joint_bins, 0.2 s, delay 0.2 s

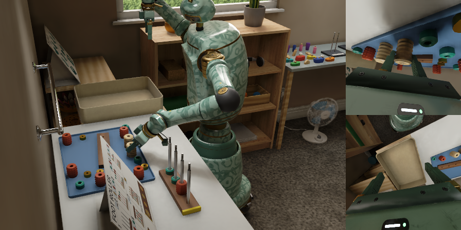R joints 143 31 -82 110 -93 129 -140, 351 -101 411, 1 0 -100, -1 100 0, 110. L joints 94 90 -110 118 81 -27 9, 481 377 52, 58 -33 -75, 50 87 0, 42. Torso joints 233. Base. Camera 522 1743 933, -14 -87 -47, -99 16 1

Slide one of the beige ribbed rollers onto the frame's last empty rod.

128 128 128 128 128 128 128 255 130 131 131 131 132 125 127 75 128 128 128 128
